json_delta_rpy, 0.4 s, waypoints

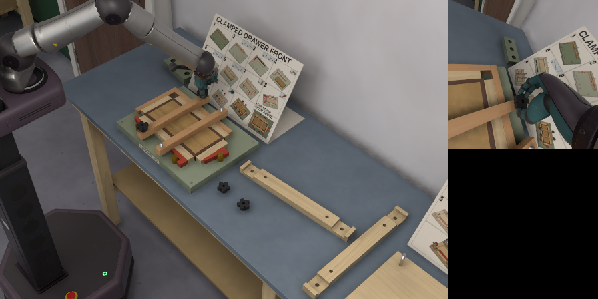R 575 -233 98, 0 0 -100, 70 71 0, 27, tips 11 25 124, 25 68 125, 6 65 124, -10 41 58, -21 40 53. Base. Camera -448 -1492 1440, 47 53 -71, 74 -67 0

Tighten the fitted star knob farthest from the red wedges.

{"arm": {"position": {"x": 1.7, "y": -1.9, "z": 1.2}, "rotation": {"roll": 0.0, "pitch": -0.4, "yaw": -44.5}, "grip": 0.13, "thumb": {"thumb_x": 10.0, "thumb_y": 32.0, "thumb_z": -12.0}, "index": {"index_x": -3.4, "index_y": -16.6, "index_z": -5.0}, "middle": {"middle_x": -0.7, "middle_y": -12.5, "middle_z": -4.7}, "ring": {"ring_x": 0.0, "ring_y": 1.0, "ring_z": -2.0}, "little": {"little_x": 0.0, "little_y": 1.0, "little_z": -2.0}}, "base": {"forward": 0.1, "left": -0.2, "turn_left": 0.0}}
